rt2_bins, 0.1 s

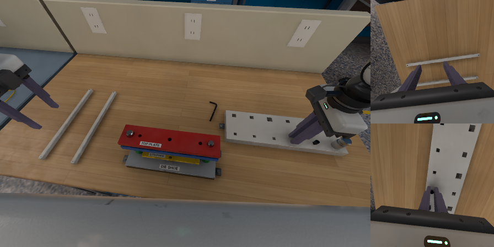R 370 -344 42, 0 0 -100, 99 -10 0, 12. L 400 461 88, 0 0 -100, 99 -10 0, 73. Camera 141 3 449, 56 2 -83, 4 -100 0

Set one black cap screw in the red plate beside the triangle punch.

0 127 128 137 128 128 128 255 128 128 128 128 128 128 110
